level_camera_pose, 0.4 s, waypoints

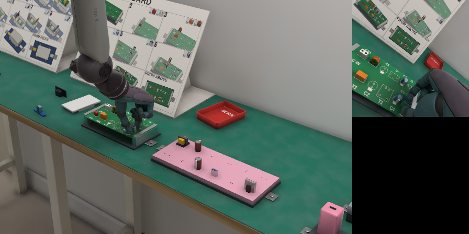R -104 678 1199, 2 100 2, 66 -3 75, 4, tips 15 33 125, 15 60 126, 6 44 72, -10 40 63, -21 39 57. Camera 726, 0 48 88, 100 0 0
R474669550502600502566497575004t500500500i500500500m500500500r500500500l500500500

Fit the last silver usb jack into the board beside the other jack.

R474667549502600502566497575005i499501500m500500501r500500502l500500502
